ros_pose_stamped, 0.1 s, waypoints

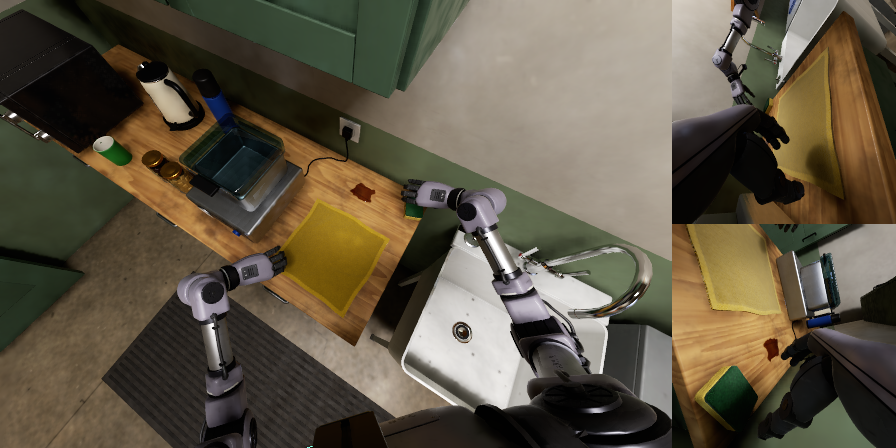R 517 -381 1020, 52 -16 -84, 36 93 5, 88, tips 15 -5 125, 25 98 125, 5 98 125, -15 99 122, -38 93 108. L 420 149 995, 49 -19 -85, 16 98 -12, 57, tips 15 -11 125, 24 -82 126, 5 -83 125, -14 -83 122, -36 -83 109. Base. Camera 216 -14 1712, 37 -9 -92, -24 -97 0
right_pose: {position: {x: 0.5172, y: -0.3812, z: 1.0204}, orientation: {x: 0.181, y: 0.941, z: -0.030, w: 0.284}}
right_gripper: {position: 0.0881}
right_thumb: {thumb_x: 0.0150, thumb_y: -0.0049, thumb_z: 0.1245}
right_index: {index_x: 0.0252, index_y: 0.0982, index_z: 0.1254}
right_middle: {middle_x: 0.0050, middle_y: 0.0982, middle_z: 0.1253}
right_ring: {ring_x: -0.0154, ring_y: 0.0989, ring_z: 0.1218}
right_little: {little_x: -0.0377, little_y: 0.0928, little_z: 0.1076}
left_pose: {position: {x: 0.4201, y: 0.1486, z: 0.9953}, orientation: {x: 0.062, y: 0.960, z: -0.080, w: 0.262}}
left_gripper: {position: 0.0568}
left_thumb: {thumb_x: 0.0153, thumb_y: -0.0106, thumb_z: 0.1247}
left_index: {index_x: 0.0237, index_y: -0.0822, index_z: 0.1257}
left_middle: {middle_x: 0.0050, middle_y: -0.0826, middle_z: 0.1253}
left_ring: {ring_x: -0.0140, ring_y: -0.0833, ring_z: 0.1217}
left_little: {little_x: -0.0357, little_y: -0.0834, little_z: 0.1093}
base: {forward: 0.0000, left: 0.0000, turn_left: 0.000}

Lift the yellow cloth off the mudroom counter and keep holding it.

right_pose: {position: {x: 0.5214, y: -0.3938, z: 1.0014}, orientation: {x: 0.167, y: 0.944, z: -0.027, w: 0.282}}
right_gripper: {position: 0.0877}
right_thumb: {thumb_x: 0.0152, thumb_y: -0.0046, thumb_z: 0.1247}
right_index: {index_x: 0.0256, index_y: 0.0987, index_z: 0.1253}
right_middle: {middle_x: 0.0050, middle_y: 0.0980, middle_z: 0.1252}
right_ring: {ring_x: -0.0159, ring_y: 0.0987, ring_z: 0.1218}
right_little: {little_x: -0.0381, little_y: 0.0962, little_z: 0.1057}
left_pose: {position: {x: 0.4287, y: 0.1373, z: 0.9573}, orientation: {x: 0.058, y: 0.960, z: -0.078, w: 0.261}}
left_gripper: {position: 0.0572}
left_thumb: {thumb_x: 0.0154, thumb_y: -0.0103, thumb_z: 0.1247}
left_index: {index_x: 0.0237, index_y: -0.0817, index_z: 0.1258}
left_middle: {middle_x: 0.0050, middle_y: -0.0829, middle_z: 0.1253}
left_ring: {ring_x: -0.0141, ring_y: -0.0834, ring_z: 0.1217}
left_little: {little_x: -0.0362, little_y: -0.0837, little_z: 0.1094}
base: {forward: -0.0001, left: -0.0003, turn_left: 0.000}
